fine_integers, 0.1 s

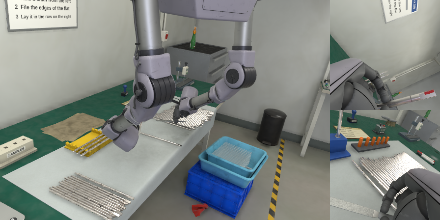R 328 -287 61, 13 10 -99, 71 -71 2, 0, tips 15 35 109, 21 53 110, 5 44 63, -12 43 56, -28 40 51. L 260 -29 234, 8 -95 30, -100 -8 1, 0, tips 15 -36 109, 21 -53 109, 5 -45 63, -12 -43 56, -28 -40 51. Base. Camera -570 650 646, 67 -64 -38, -65 -75 11
32760,-28710,6107,-28483,-11855,-2485,0,1507,3517,10924,2141,5329,10977,500,4433,6346,-1176,4281,5629,-2772,4007,5104,26026,-2854,23429,10370,-9474,13920,0,1530,-3598,10872,2143,-5311,10866,500,-4482,6303,-1176,-4278,5611,-2772,-4008,5107,0,0,0

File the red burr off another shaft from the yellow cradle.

32704,-28682,4969,-28480,-11852,-2484,21,1720,4692,10413,2040,4221,10174,500,4434,6385,-1163,4237,5692,-2749,3966,5166,26021,-2845,22358,10369,-9476,13921,0,1727,-4515,10541,2041,-4299,10063,500,-4484,6295,-1168,-4286,5612,-2754,-4018,5109,2,-16,-2
